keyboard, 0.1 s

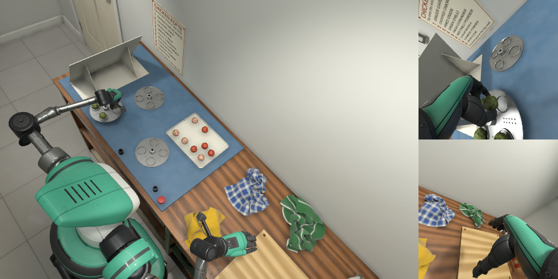R 237 1050 203, 23 97 6, 93 -24 28, 96, tips 15 -12 123, 21 106 124, 4 106 125, -13 107 122, -28 104 102. L -343 1265 938, -23 97 10, -40 1 -92, 18, tips 15 -23 124, 15 -69 125, 6 -45 63, -10 -43 56, -22 -42 51. Base. Camera 1354, 11 85 51, 99 -13 0

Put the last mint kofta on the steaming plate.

L> d1 f7 w1 x15 thumb 0 2 0 index 0 -2 0
